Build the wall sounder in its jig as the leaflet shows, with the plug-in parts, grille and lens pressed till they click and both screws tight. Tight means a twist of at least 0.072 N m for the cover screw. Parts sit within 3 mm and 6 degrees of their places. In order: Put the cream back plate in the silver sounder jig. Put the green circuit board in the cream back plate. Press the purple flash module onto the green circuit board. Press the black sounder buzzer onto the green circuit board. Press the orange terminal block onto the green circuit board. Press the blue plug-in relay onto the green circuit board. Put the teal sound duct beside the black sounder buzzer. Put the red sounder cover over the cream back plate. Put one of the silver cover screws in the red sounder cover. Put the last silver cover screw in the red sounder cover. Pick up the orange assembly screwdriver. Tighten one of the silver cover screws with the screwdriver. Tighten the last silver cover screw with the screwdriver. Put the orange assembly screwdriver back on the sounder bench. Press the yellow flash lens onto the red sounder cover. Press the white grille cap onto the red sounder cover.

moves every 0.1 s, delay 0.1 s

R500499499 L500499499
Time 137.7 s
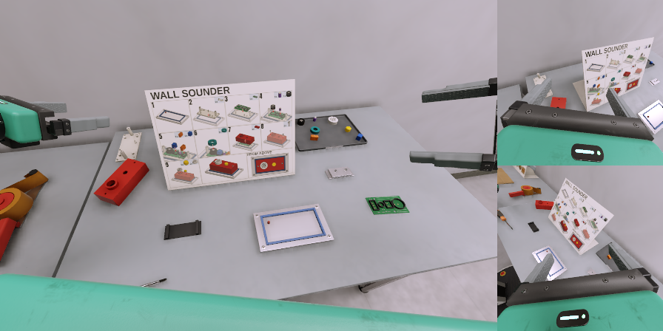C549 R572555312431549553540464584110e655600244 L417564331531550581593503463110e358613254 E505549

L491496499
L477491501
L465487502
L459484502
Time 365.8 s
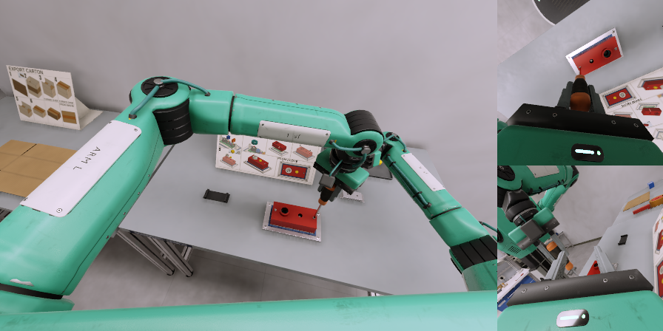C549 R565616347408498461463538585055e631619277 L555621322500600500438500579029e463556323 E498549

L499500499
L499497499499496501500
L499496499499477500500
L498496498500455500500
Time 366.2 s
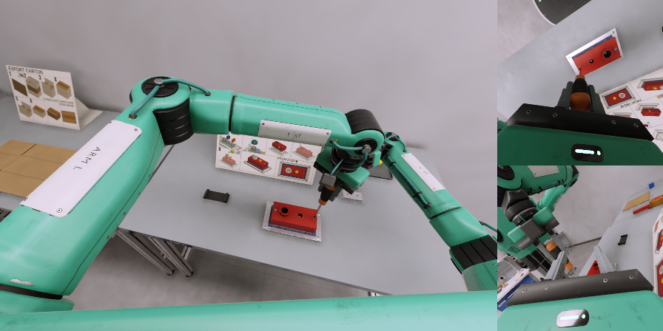C549 R565616347408498461463538585055e631619276 L555621321500600500434500575029e463555322 E498549

L498497498500444500500
L499498498500442500500
L499499499500442499500
L499499499500442499500
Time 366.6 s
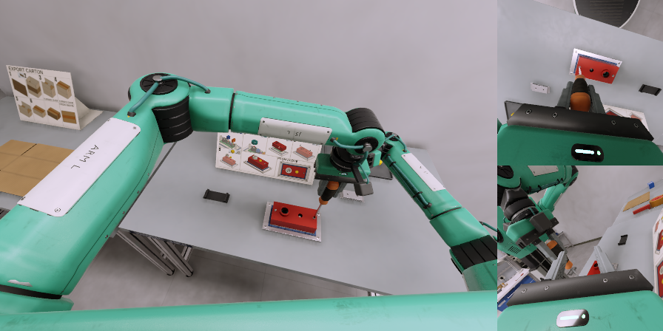C549 R565616347408498461463538585055e631619276 L555620321500600499400500505029e463554322 E498549

L499499499500441500500
L499499499500441500500
L499499498500442499500
L499499498500441499500e502493499
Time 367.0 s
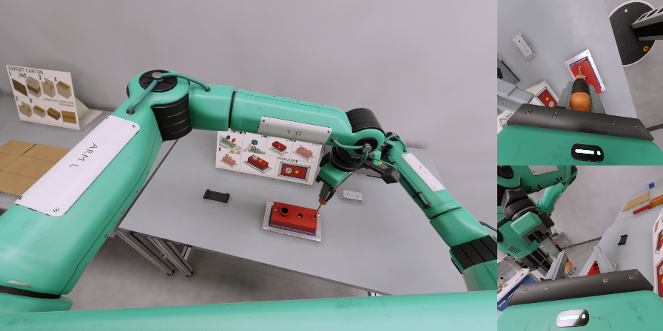C549 R565616347408498461463538585055e631619276 L555621321500600500431500427029e463553322 E498549

L499499499500441500500
L499499499500442500500
L499499499500442500500
L499499499500442500500
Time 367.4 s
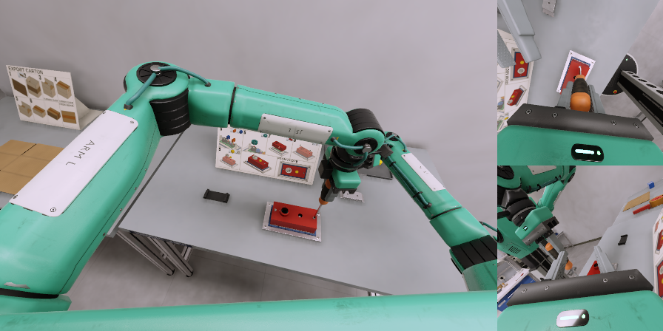C549 R565616347408498461463538585055e631619276 L555621321500600500510500400029e463549322 E498549

L499499499500441499500
L499499499500441499500
L499499499500441500500
L499498499500441500500
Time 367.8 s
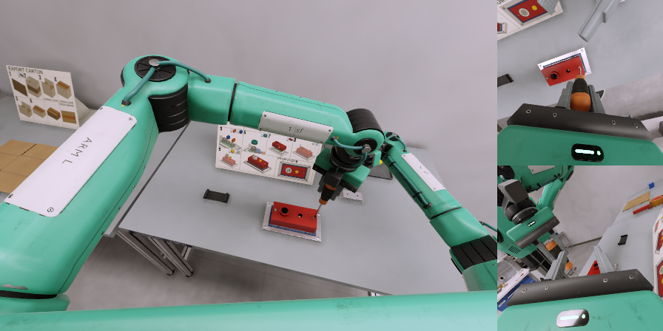C549 R565616347408498461463538585055e631619276 L555621321500600500582500442029e463547321 E498549

L499498499500441500500e505489497
L499499499500442500500
L499499499500442500500
L499499499500445499500
